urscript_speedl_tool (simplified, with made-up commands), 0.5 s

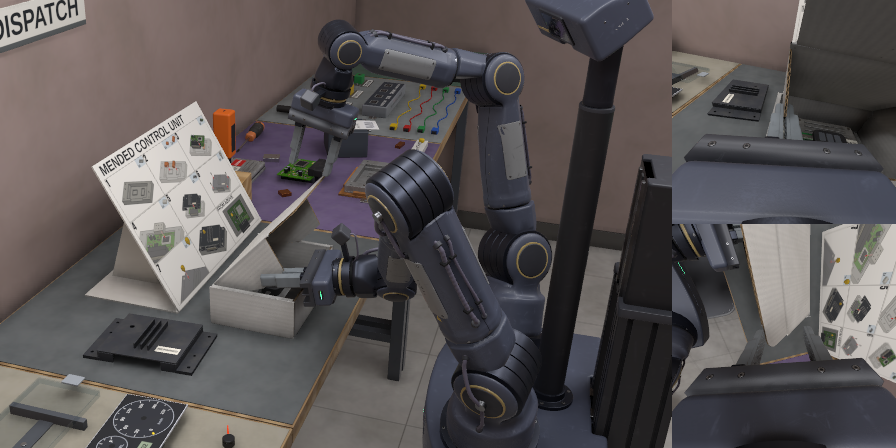R -27 526 1384, -21 97 6, -93 -22 30, 55. L -92 686 1238, -96 17 22, 21 -7 98, 2. Base. Camera 788, 1 42 91, 100 -3 0

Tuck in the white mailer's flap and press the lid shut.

right: speedl(in_tool([0.086, -0.015, 0.077, 0.04, 0.00, -0.03]), a=5)
right: rq_move(127)
left: speedl(in_tool([0.000, -0.001, 0.000, 0.00, 0.00, 0.00]), a=5)
left: rq_move(254)
set_base([0.000, 0.000, 0.000])
